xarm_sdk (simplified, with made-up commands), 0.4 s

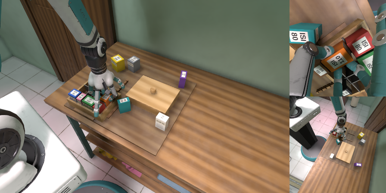R 422 191 87, -1 -1 -100, -22 98 -1, 34, tips 0 -25 146, 100 -33 140, 15 21 146, -14 21 146, -89 -29 145. Base. Camera 149 -304 685, 48 46 -75, 68 -73 -1
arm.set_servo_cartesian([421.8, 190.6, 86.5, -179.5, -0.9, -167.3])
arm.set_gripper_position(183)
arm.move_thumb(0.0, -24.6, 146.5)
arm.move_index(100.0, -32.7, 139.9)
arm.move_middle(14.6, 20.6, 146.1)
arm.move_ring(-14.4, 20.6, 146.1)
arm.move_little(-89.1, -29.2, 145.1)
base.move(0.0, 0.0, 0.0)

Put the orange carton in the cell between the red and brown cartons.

arm.set_servo_cartesian([422.0, 190.2, 84.4, -179.5, -0.8, -167.3])
arm.set_gripper_position(103)
arm.move_thumb(0.0, -17.6, 143.5)
arm.move_index(100.6, -32.8, 139.8)
arm.move_middle(12.9, 15.3, 144.2)
arm.move_ring(-13.6, 15.0, 144.7)
arm.move_little(-88.8, -29.0, 145.2)
